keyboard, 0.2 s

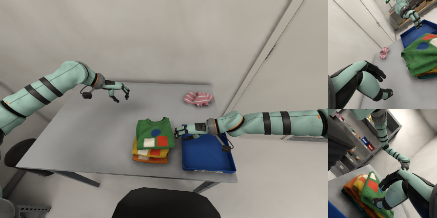R 70 468 236, -50 87 3, -86 -50 6, 29, tips 12 19 104, 18 60 105, 4 60 105. L -202 413 410, 9 100 0, -88 8 -47, 30, tips 13 -18 104, 17 -60 105, 3 -60 105. Base. Camera 595, -1 77 64, 100 1 0

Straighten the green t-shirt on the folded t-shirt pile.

R> a1 L> x1
